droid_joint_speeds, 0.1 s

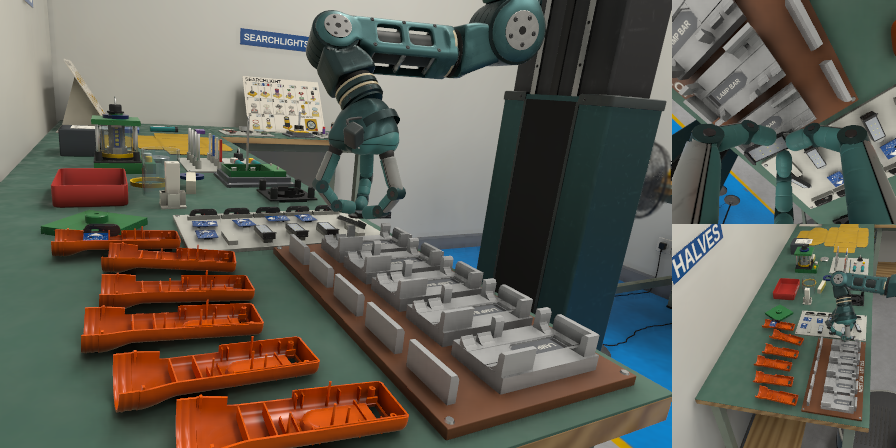R joints 7 -11 100 34 -111 62, 274 36 56, 0 0 -100, 47 -88 0, 17, tips 0 -19 137, 10 6 133, -17 10 137. Torso joints 839. Base. Camera 537 634 225, -35 -90 -27, -94 34 8

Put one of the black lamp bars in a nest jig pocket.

[-0.17, -0.03, -0.04, -0.06, -0.03, -0.19, 0.99, 0.000, 0.000, 0.000, 0.000, 0.000, 0.000, 0.000, 0.000, 0.000, 0.000, 0.000, 0.000, 0.00]
